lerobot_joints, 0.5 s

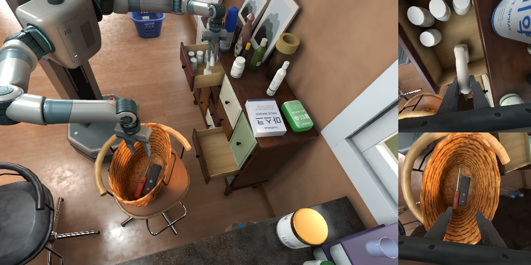R joints 113 40 -116 87 -78 76 -64, 704 -307 551, 12 -3 -99, 95 28 10, 59. L joints 71 53 -50 87 83 -99 -25, 678 405 538, 16 -20 -97, 80 59 1, 26. Torso joints 631. Camera 1055 -608 1443, -18 50 -85, 87 49 10
{"right_j1.pos": 113.1, "right_j2.pos": 40.3, "right_j3.pos": -116.4, "right_j4.pos": 86.6, "right_j5.pos": -77.9, "right_j6.pos": 76.4, "right_j7.pos": -64.5, "right_grip.pos": 46, "left_j1.pos": 71.2, "left_j2.pos": 53.5, "left_j3.pos": -50.3, "left_j4.pos": 86.9, "left_j5.pos": 82.8, "left_j6.pos": -99.3, "left_j7.pos": -25.1, "left_grip.pos": 20, "t1.pos": 630.5}

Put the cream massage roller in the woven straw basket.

{"right_j1.pos": 118.1, "right_j2.pos": 49.4, "right_j3.pos": -118.9, "right_j4.pos": 87.1, "right_j5.pos": -80.9, "right_j6.pos": 83.4, "right_j7.pos": -73.0, "right_grip.pos": 46, "left_j1.pos": 84.5, "left_j2.pos": 53.0, "left_j3.pos": -54.4, "left_j4.pos": 92.4, "left_j5.pos": 90.1, "left_j6.pos": -105.8, "left_j7.pos": -15.3, "left_grip.pos": 0, "t1.pos": 630.9}
